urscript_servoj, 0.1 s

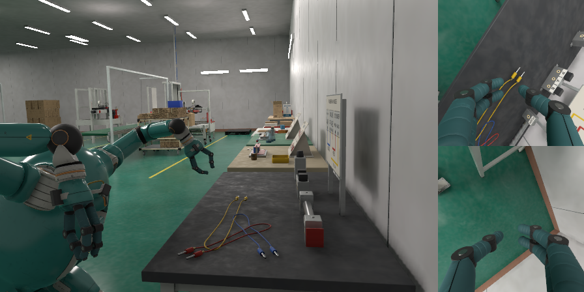R joints 94 142 -58 125 107 -78 49, 343 -513 146, 21 -21 -96, 80 -53 29, 24, tips 0 -21 146, 12 20 146, -12 20 146. L joints 2 107 49 123 82 -83 -104, 488 398 150, 53 19 -83, 70 45 55, 24, tips 0 21 145, 12 -20 147, -12 -20 147. Torso joints 340. Base. Camera 693 -1198 438, -9 99 -12, 100 9 -3
servoj([1.6329, 2.4735, -1.0137, 2.1738, 1.8724, -1.3631, 0.8467]) # right
rq_move(207) # right
set_thumb([0.000, -0.021, 0.146]) # right
set_index([0.012, 0.020, 0.146]) # right
set_middle([-0.012, 0.020, 0.146]) # right
servoj([0.0379, 1.8601, 0.8467, 2.1517, 1.4269, -1.4535, -1.8108]) # left
rq_move(207) # left
set_thumb([0.000, 0.021, 0.145]) # left
set_index([0.012, -0.020, 0.147]) # left
set_middle([-0.012, -0.020, 0.147]) # left
set_torso([0.340])
set_base([0.000, 0.000, 0.0000])

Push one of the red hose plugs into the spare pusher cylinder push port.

servoj([1.6328, 2.4736, -1.0124, 2.1747, 1.8727, -1.3641, 0.8478]) # right
rq_move(206) # right
servoj([0.0379, 1.8584, 0.8468, 2.1520, 1.4260, -1.4535, -1.8117]) # left
rq_move(206) # left
set_thumb([0.000, 0.021, 0.146]) # left
set_base([0.019, 0.032, -0.0051])
